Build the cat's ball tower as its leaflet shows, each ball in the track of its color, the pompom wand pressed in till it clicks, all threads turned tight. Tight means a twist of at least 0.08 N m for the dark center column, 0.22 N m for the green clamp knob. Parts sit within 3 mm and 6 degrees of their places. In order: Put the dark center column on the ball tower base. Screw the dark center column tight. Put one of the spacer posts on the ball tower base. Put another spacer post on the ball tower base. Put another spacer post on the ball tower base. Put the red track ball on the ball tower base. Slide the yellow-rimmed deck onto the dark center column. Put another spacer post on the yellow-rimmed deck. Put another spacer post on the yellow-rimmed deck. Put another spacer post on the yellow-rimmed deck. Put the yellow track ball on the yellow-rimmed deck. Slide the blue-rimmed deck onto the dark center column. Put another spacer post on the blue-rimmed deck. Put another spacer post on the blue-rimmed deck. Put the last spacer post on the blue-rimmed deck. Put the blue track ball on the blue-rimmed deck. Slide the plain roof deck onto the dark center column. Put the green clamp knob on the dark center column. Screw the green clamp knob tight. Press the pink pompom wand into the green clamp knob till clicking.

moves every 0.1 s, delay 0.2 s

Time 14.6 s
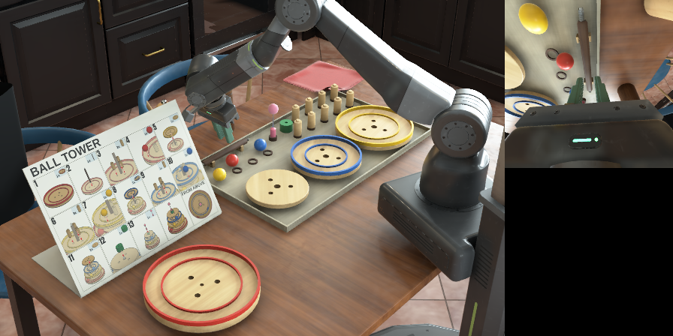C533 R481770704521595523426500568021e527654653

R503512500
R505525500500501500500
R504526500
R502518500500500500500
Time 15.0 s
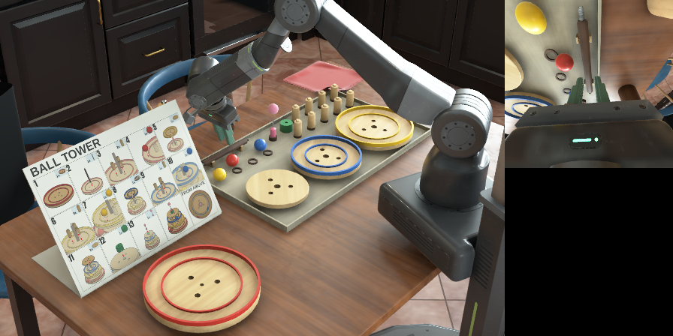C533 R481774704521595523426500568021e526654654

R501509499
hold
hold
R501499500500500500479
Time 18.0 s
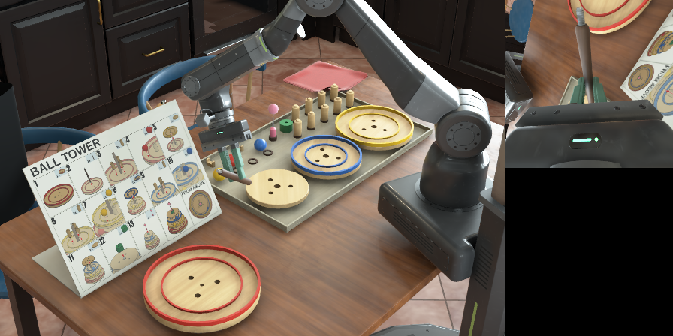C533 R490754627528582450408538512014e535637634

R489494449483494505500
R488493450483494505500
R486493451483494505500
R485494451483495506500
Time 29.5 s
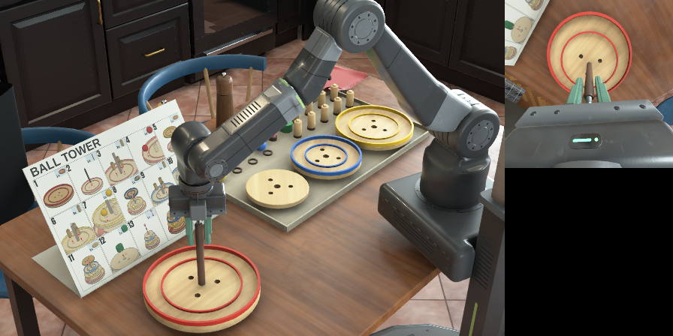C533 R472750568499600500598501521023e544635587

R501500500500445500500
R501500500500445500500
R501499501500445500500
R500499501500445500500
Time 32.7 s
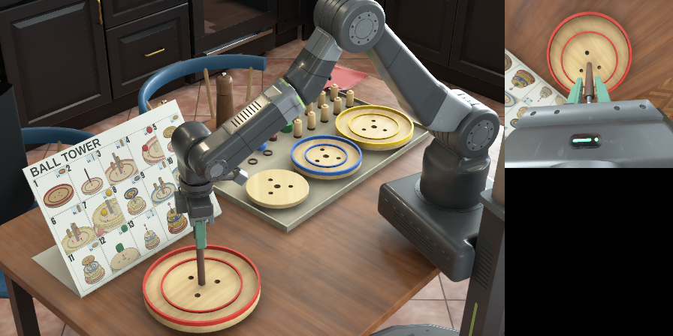C533 R473750568500600500521500402015e544635587

R500500501499512500500
R500500501499534500500
R500500501500550500500
R500500501500555500500
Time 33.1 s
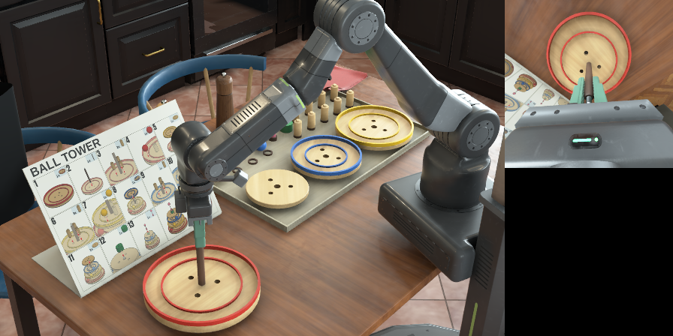C533 R473750567500600500508500400015e544635587

R500500501500555500500
R500500501500555500500
R500500501499556500500
R500500501499556500500
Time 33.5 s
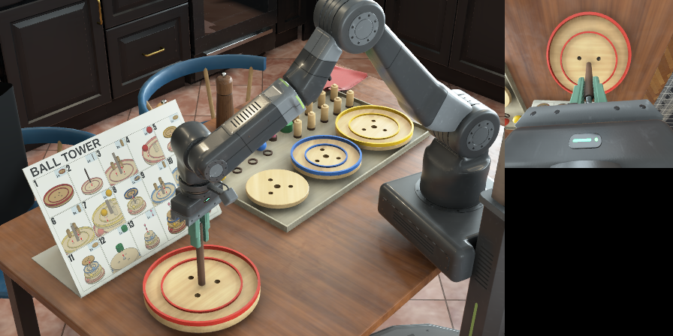C533 R473750567500600500434500425015e544636586

R500500501499555500500
R501500502499555500500
R501500502499555500500
R501500501499555500500
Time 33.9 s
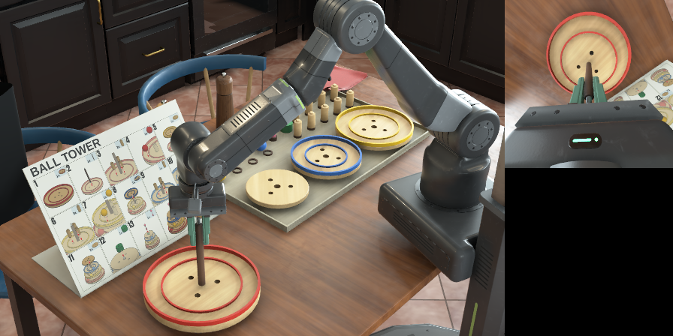C533 R472750567500600500400500498015e544636586

R501500501499556500500
R501500501499556500500
R501500501499555500500
R501500501499555500500
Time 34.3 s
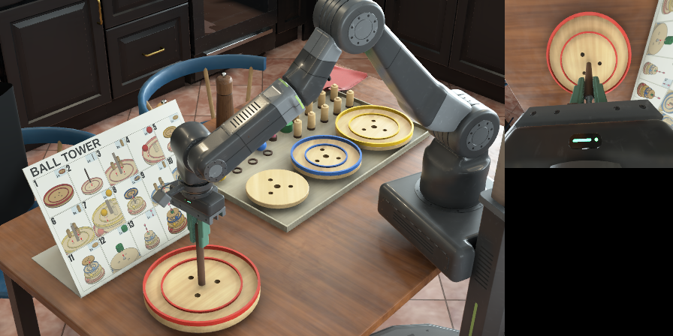C533 R472750567500600500431500572015e544636586

R501500501499555500500
R501500501499555500500
R501500501499555500500
R501500501499555500500
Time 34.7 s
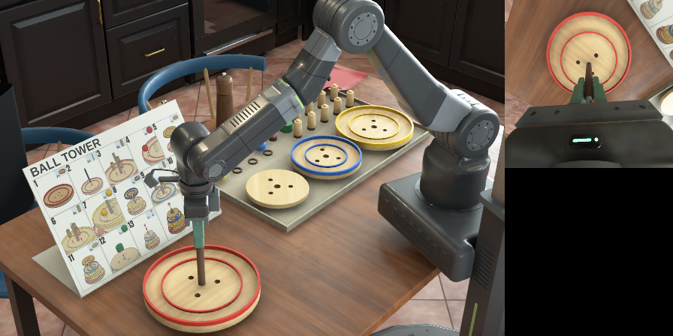C533 R472750567500600500505500600015e544636586

R501500501499555500500
R501500501500556500500
R501500501500556500500
R501500501500555500500
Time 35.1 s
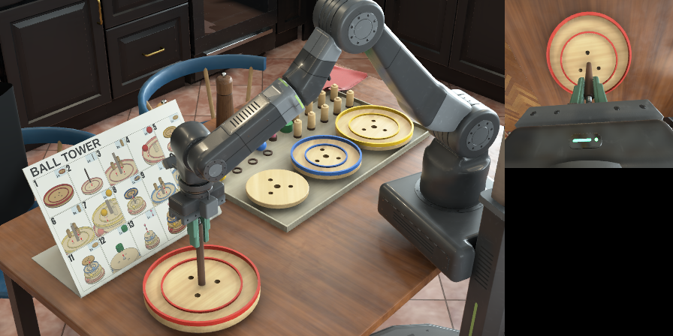C533 R472751568500600500577500564015e544636587

R501500501500555500500
R501500500500555500500
R501500500500555500500
R500500501500555500500
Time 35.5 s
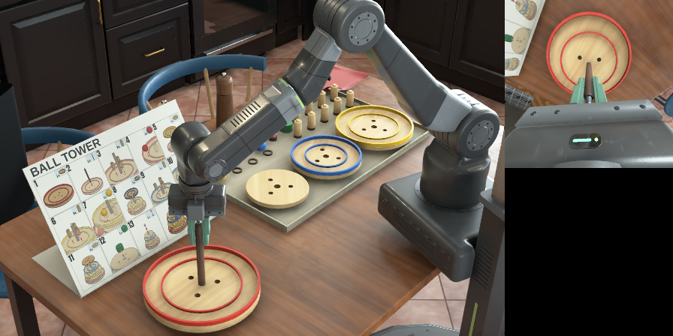C533 R472751568500600500599500487015e544636587

R500500501500543500500
R500500501500521500500
R500500501500506500500
hold
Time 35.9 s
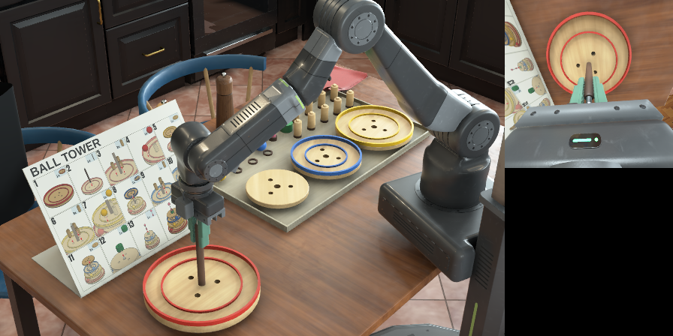C533 R473751568500600500569500427015e544636586

hold
R500500501500500500510
R500500501500500500508
hold
hold
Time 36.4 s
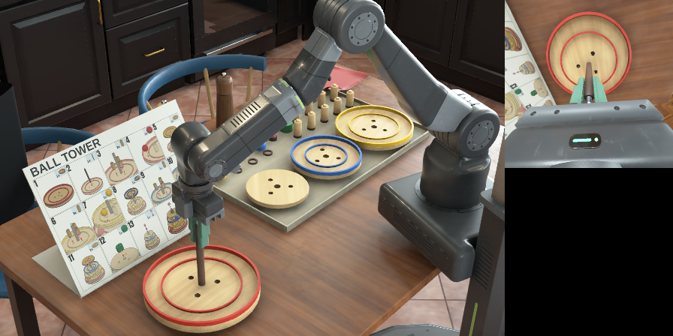C533 R473751568500600500567500426015e544636586

R501499501500487501500
R501499500500465501500
R501499500500450500500
R501499501500446500500
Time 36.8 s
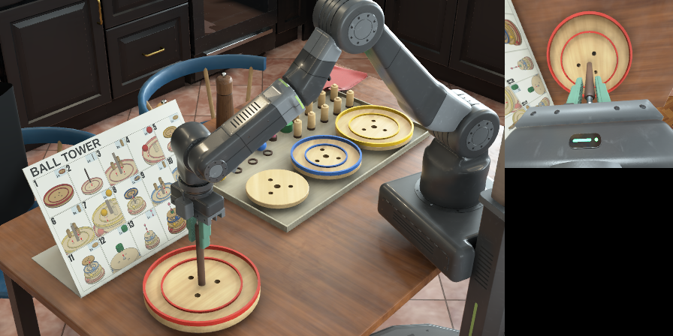C533 R472751568499600500577500436023e544636587

R501499501500445500500
R501499501500445500500
R500500500500445500500
R500500501500445500500
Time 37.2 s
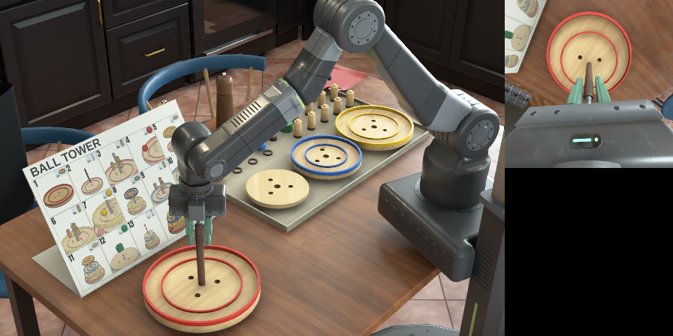C533 R472751568500600500599500511023e544635587

R501499501500444500500
R501499501500444500500
R501499501500445500500
R501500501500445501500
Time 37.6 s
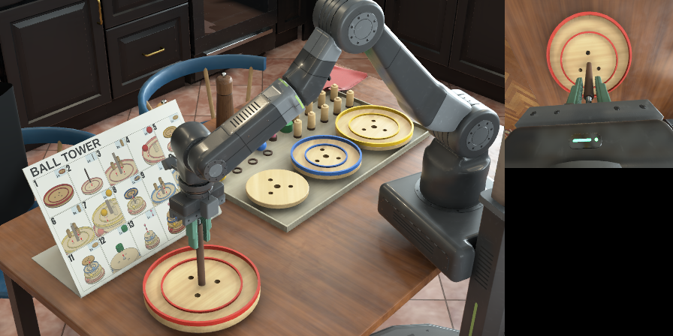C533 R472751568500600499559500581023e544636587

R501499500500445501500
R501499500500445500500
R500499501500445500500
R500500501500445500500
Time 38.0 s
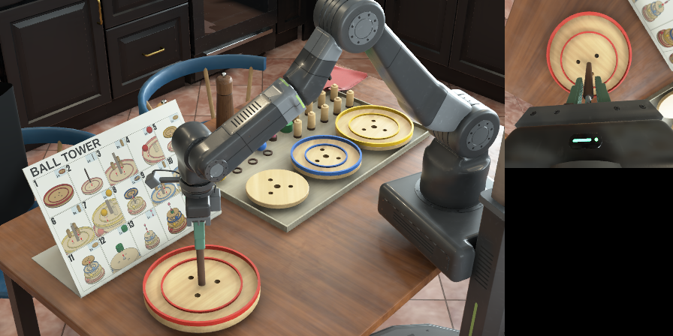C533 R473751567500600499481501598023e544635587

R501499501500445500500
R501499501500444501500
R501499501500444501500
R501500501501445501500
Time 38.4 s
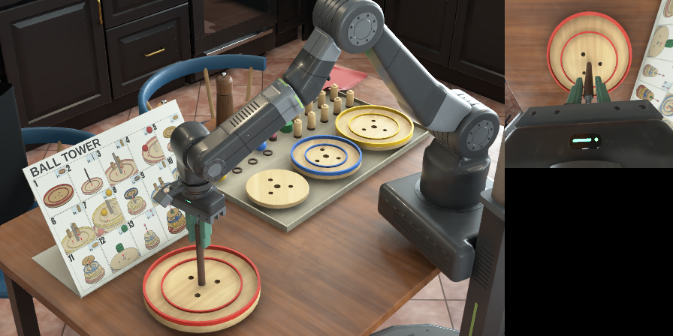C533 R472751567501600499415501553023e544636587

R500500500501445500500
R501500500500445500500
R501499501500445500500
R501499502500445500500
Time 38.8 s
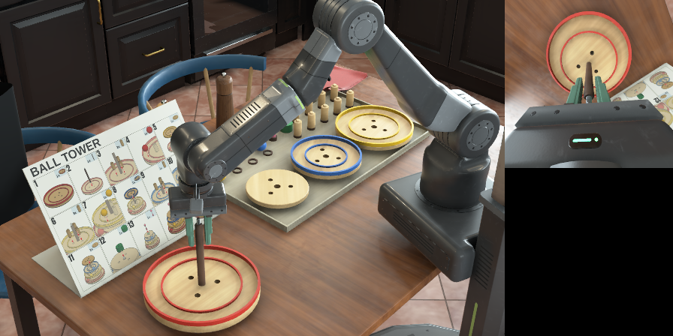C533 R472751567500600500404500474023e544636586

R500499501500445500500
R500500501500445501500
R501500500500445501500
R501499500500445500500
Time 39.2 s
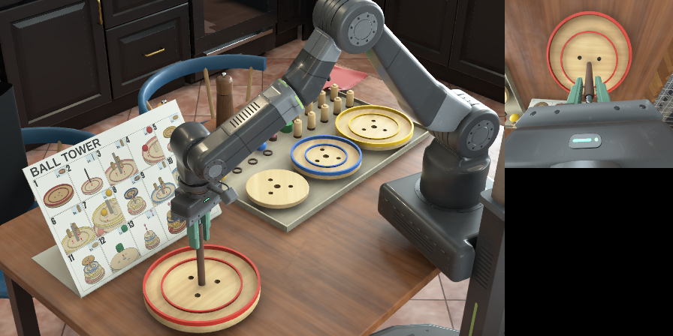C533 R472751568500600500453500412023e544636586

R501499501500457500500
R500499501500478500500
hold
hold
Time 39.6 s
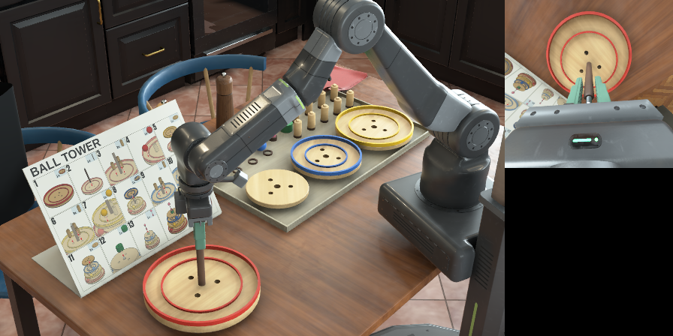C533 R473751568500600500520500402023e544636586

R501500501
R501500501499501500477
hold
R501499501500500500500
hold
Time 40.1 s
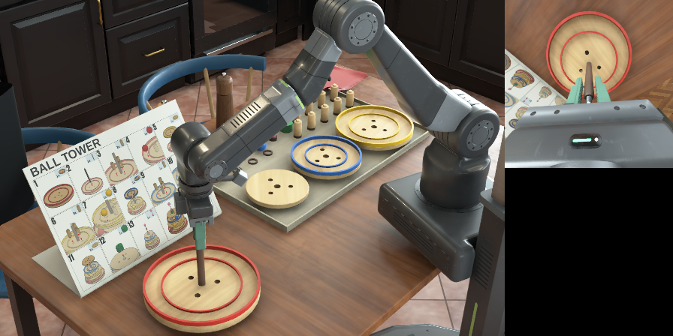C533 R472751567500600500522500402023e544636586

hold
hold
R501499501500512500500
R501499501500534500500
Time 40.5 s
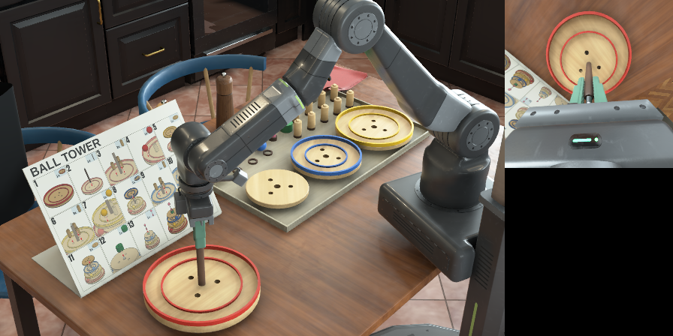C533 R472751567500600500522500402015e544636586

R501499501500550500500
R501499501500555500500
R501499501500555500500
R501499501500555500500
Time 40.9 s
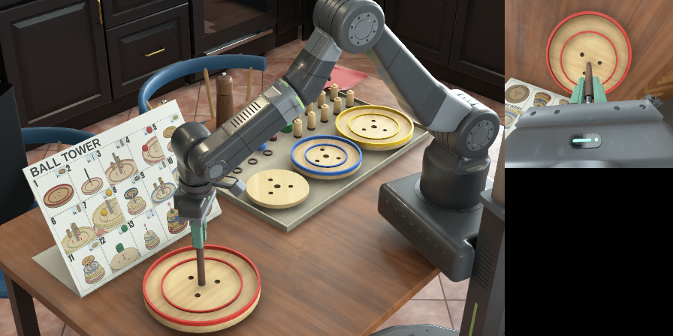C533 R472751567500600500469500405015e544636586

R501499501499555500500
R501499501499555500500
R501499501499556500500
R501499501499556500500
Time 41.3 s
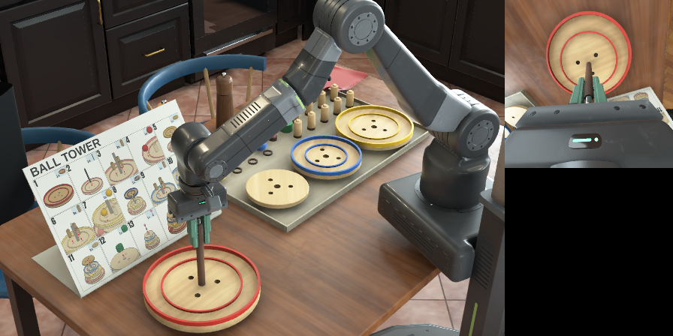C533 R472751567500600500409500458015e544636586

R501499501499555500500
R501499501499555500500
R501499501499555500500
R501499501499555500500
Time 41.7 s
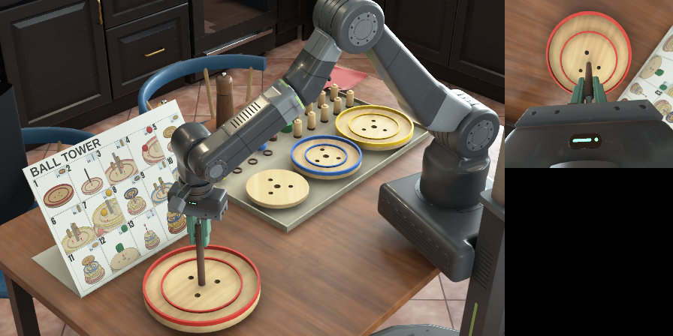C533 R472751567500600500407500538015e544636586

R500499501499556500500
R500499501499556500500
R500499501499555500500
R501499501499555500500
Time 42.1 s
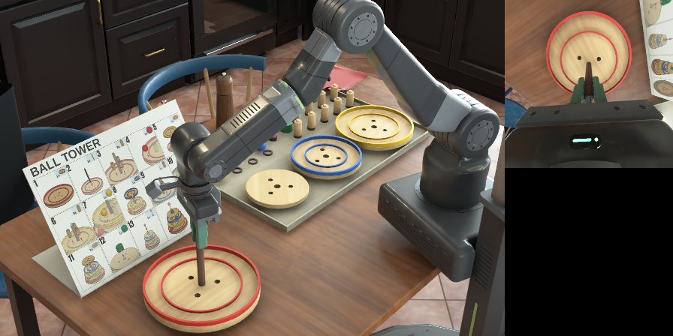C533 R472751567500600500465500594015e544636586

R501499501499555500500
R500499501499555500500
R500499501500556500500
R501499501500556500500
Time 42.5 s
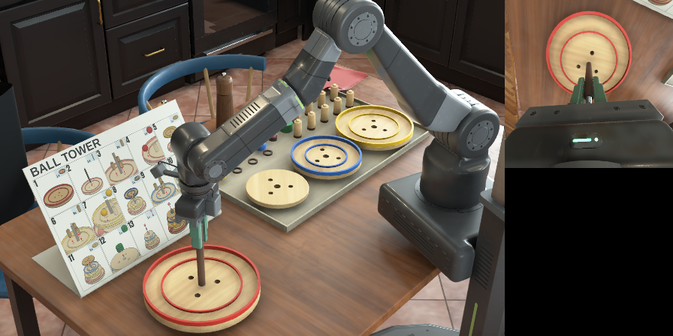C533 R472751567500600500545500589015e544636586

R501499501500555501500
R501499501500555500500
R500499501500555500500
R501499501500555500500
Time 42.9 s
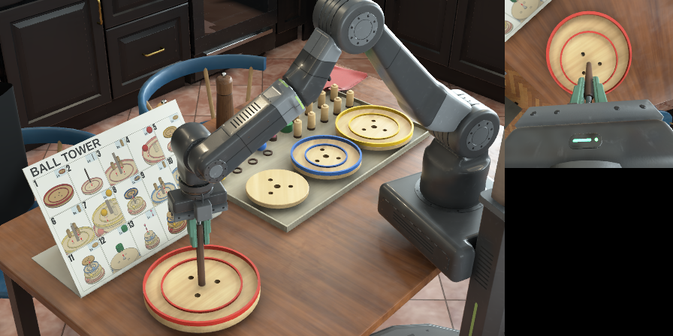C533 R472751567500600500596500528015e544636586

R501500501500555500500
R501500501500556500500
R501499501500543500500
R501499501500521500500
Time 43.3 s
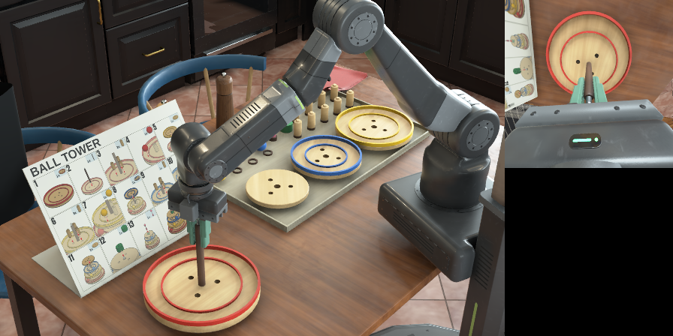C533 R472751567500600500586500449015e544636586

hold
hold
R501499501500500500510
R501499501500500500508
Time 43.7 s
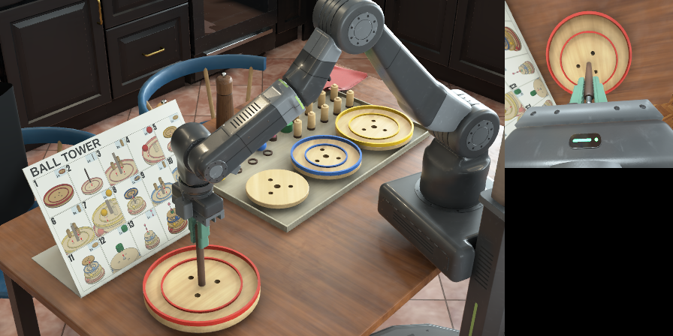C533 R472751567500600500567500426015e544636586

hold
hold
R500500501500496500500
R500500501500477500500
R500500501500457500500
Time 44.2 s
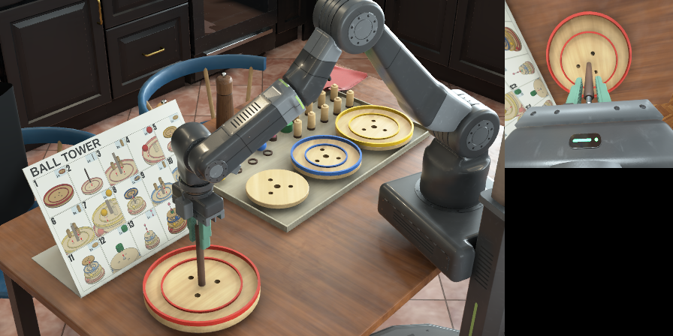C533 R473751568500600500567500426023e544636586

R501499501500447501500
R501499500500445501500
R501499500500445500500
R500499501500445500500
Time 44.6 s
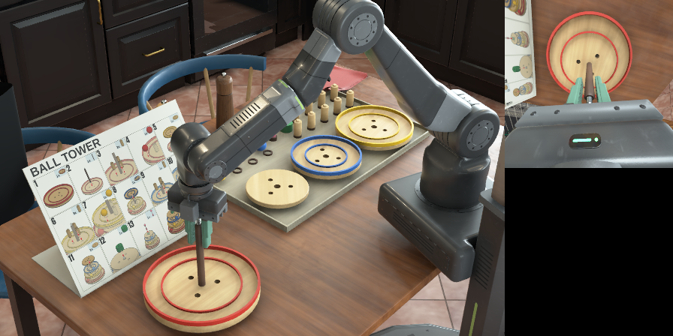C533 R472751568500600500595500470023e544636586

R500499501500445500500
R501499501500445500500
R501500500500444500500
R501500501500444500500
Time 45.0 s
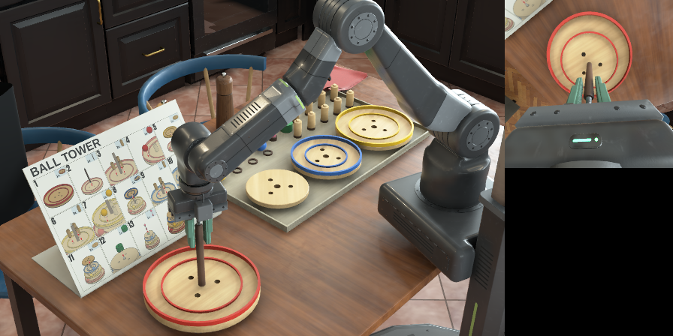C533 R472751568500600499587501550023e544636587

R501499501500445500500
R501499501500445500500
R501499501500445501500
R501500501500445501500
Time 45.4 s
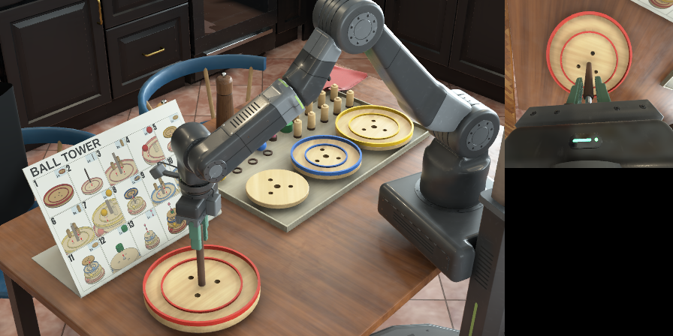C533 R472751568500600499522501597023e544636587

R501499501500445500500
R500499500500445500500
R500500500500445501500
R501500501500444501500
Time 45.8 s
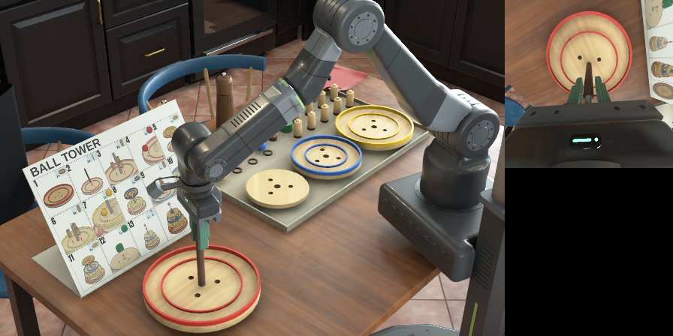C533 R473751568500600499444501583023e544636587

R501499501501444500500
R501499501501445500500
R501500500500445501500
R501499501500445501500
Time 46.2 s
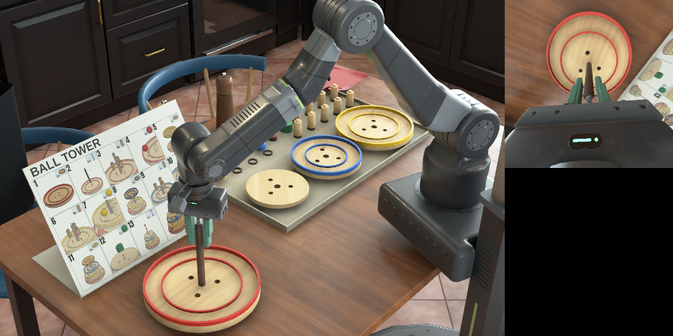C533 R472751568500600499401500515023e544636587

R500499501500445500500
R500499501500445500500
R500500501500445500500
R501499501500445500500
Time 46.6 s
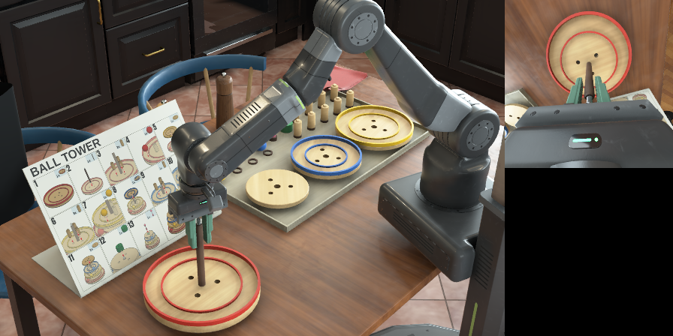C533 R473751567500600500422500438023e544636586

R501499501500444500500
R501499501500448501500
R501500501500468501500
R501500500500488500500
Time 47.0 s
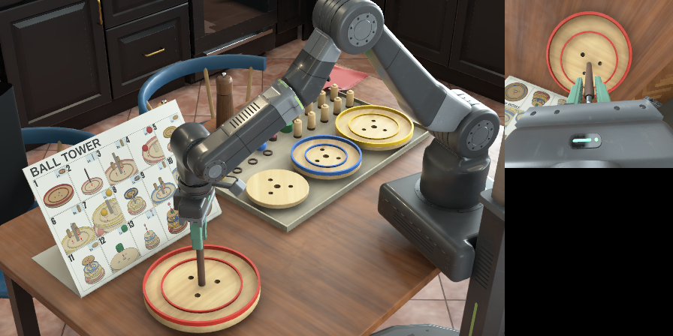C533 R472751568500600500492500400023e544636586

hold
hold
R500499501499501500477
hold
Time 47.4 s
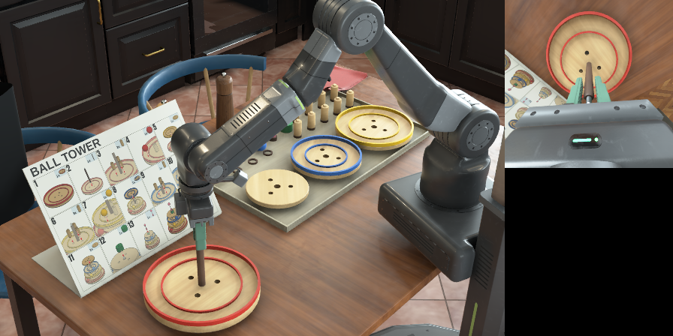C533 R472751567500600500522500402023e544636586

hold
hold
hold
hold
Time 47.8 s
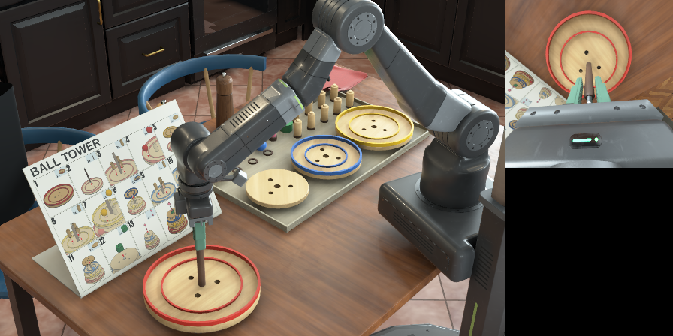C533 R472751567500600499521499402016e544636587

R501499501500504500500
R501499501500523500500
R501500501500543500500
R501500501500553500500
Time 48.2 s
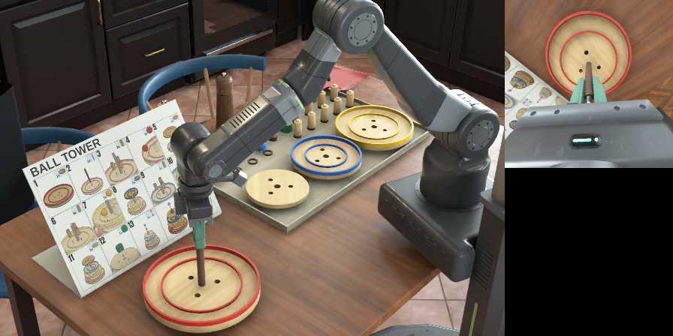C533 R472751567500600500519500402015e544636586

R501500501500555500500
R501500501500555500500
R501500501500555500500
R501500501499555499500
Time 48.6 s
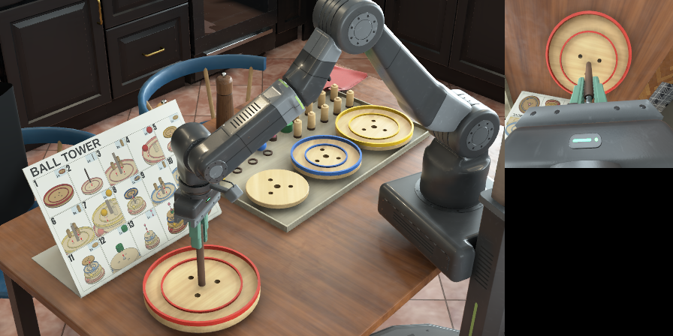C533 R472751567500600500450500414015e544636586

R501500501499555500500
R501500501500556500500
R501500501499556500500
R501500501499555500500
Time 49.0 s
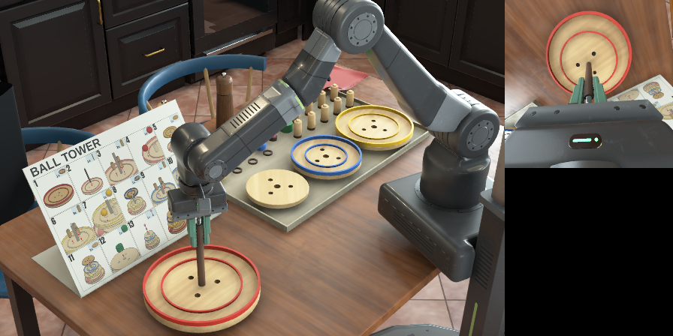C533 R472751568500600500403500478015e544636586

R500500500499555500500
R500500500499555500500
R500500501499555500500
R500500501499555500500
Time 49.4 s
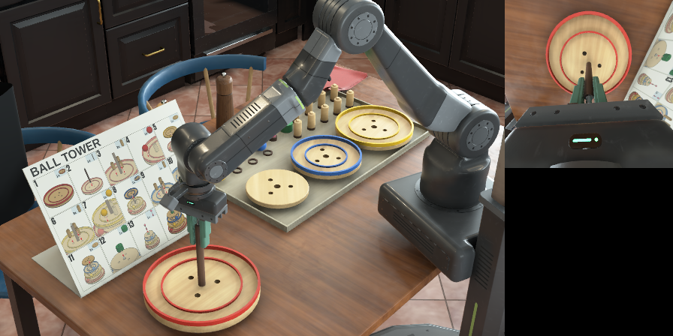C533 R472751568500600500418500557015e544636586

R500500501499556500500
R500500501499556500500
R500500501499555500500
R500500501499555500500
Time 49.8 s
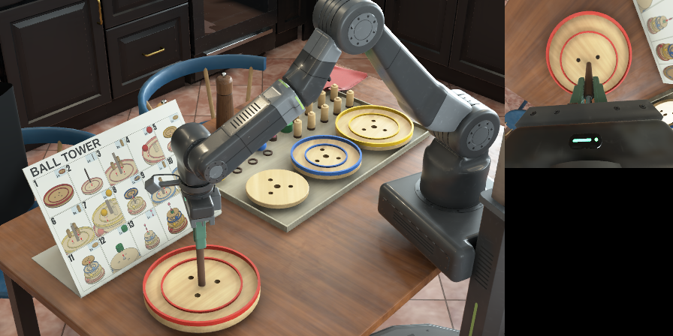C533 R473751567500600500485500599015e544636586

R500500501499555500500
R500500501499555500500
R500500501499556500500
R500500501499556500500
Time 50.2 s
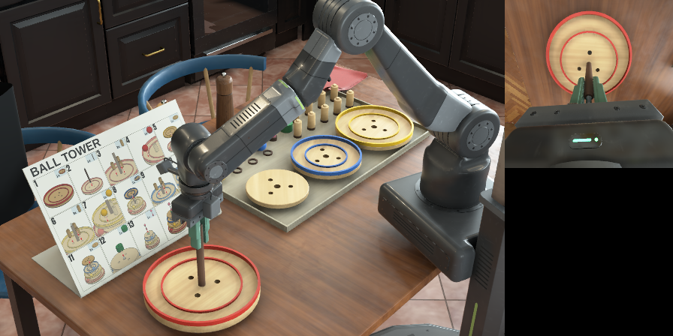C533 R473751567500600500562500578015e544636586

R501500501499555500500
R501500501499555500500
R501500501499555500500
R501500501499555500500
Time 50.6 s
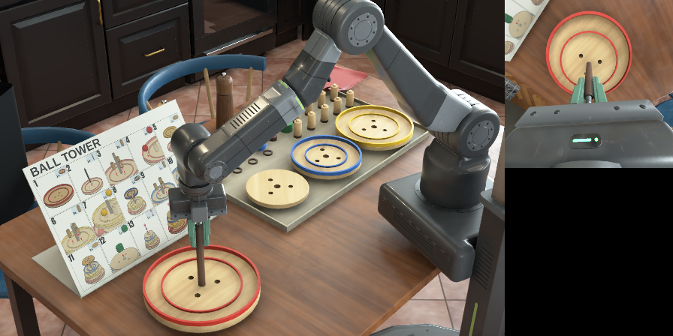C533 R472751567500600500600500507015e544636586

R501500501500552500500
R501500501500533500500
hold
hold
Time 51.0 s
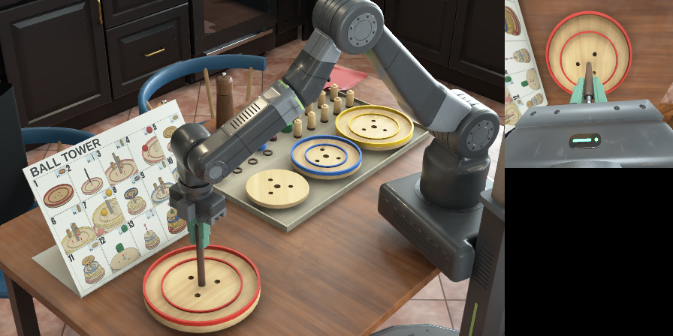C533 R472751567500600500574500433015e544636586

hold
R501500501500500500510
R501500501500500500508
hold
R500499501
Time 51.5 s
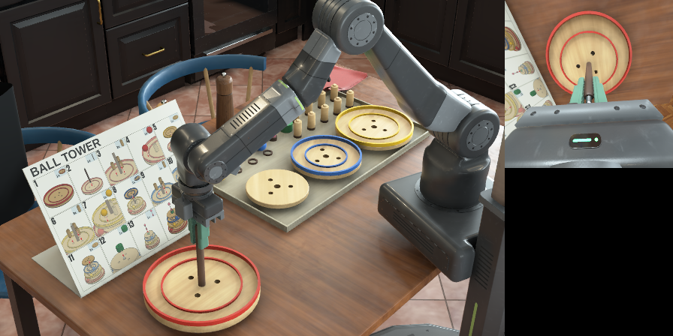C533 R472751567500600500567500426015e544636586

R500499501500488501500
R500499501500466501500
R501499501500450500500
R501499501500446500500
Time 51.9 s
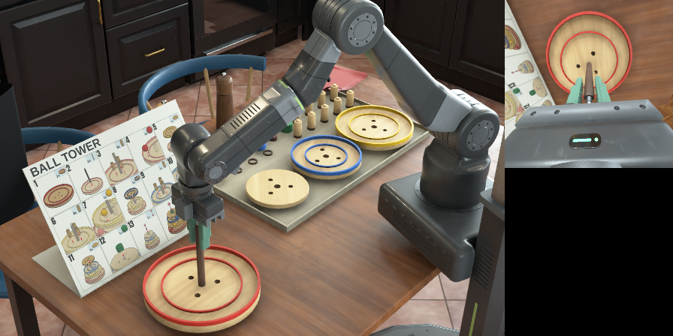C533 R472751568500600500572500431023e544636586

R501499501500445500500
R501499500500445500500
R500499500500445500500
R500500501500445500500
